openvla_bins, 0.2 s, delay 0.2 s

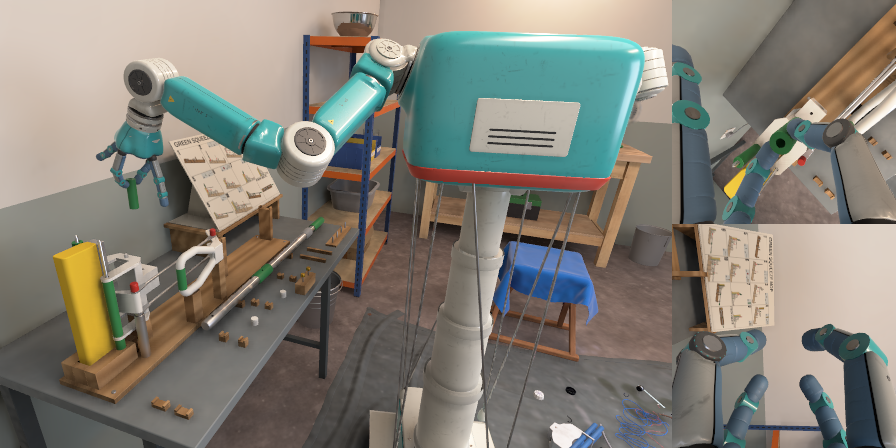R 278 -300 1181, -99 -6 11, 10 -91 39, 42, tips 0 -28 123, 28 0 123, 0 28 123, -28 0 123. L -408 -87 773, -43 76 49, 38 -34 86, 13, tips 0 13 123, 85 0 117, 0 -14 123, -85 0 117. Base. Camera 584, 4 -93 -37

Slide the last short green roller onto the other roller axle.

128 128 128 128 128 128 85 128 128 128 128 128 128 128 128 128 128 128 128 129 137 99 127 121 125 0 128 128 128 128 128 128 128 128 128 128 128 128 128 128 128
